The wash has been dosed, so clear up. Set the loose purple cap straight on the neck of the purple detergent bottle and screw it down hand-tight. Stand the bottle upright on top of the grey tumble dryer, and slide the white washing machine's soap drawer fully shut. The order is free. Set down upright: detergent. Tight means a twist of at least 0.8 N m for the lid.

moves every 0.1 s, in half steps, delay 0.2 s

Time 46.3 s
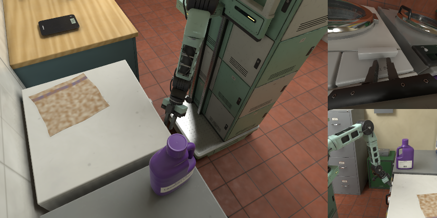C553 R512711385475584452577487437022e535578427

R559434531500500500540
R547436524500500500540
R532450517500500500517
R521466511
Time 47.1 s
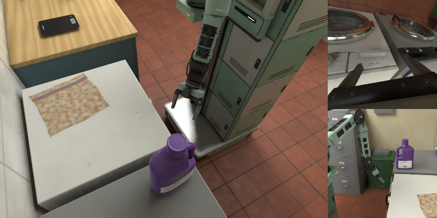C553 R527694392475584452577486437110e549561433

hold
hold
hold
hold
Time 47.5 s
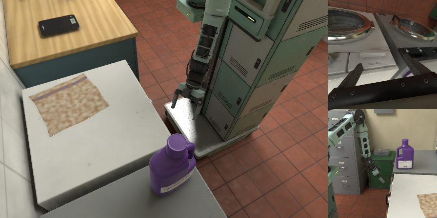C553 R527695392475584452577486437110e549561433

hold
hold
hold
hold
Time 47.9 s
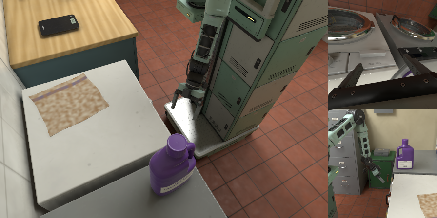C553 R527695392476584452577486437110e549561433

done
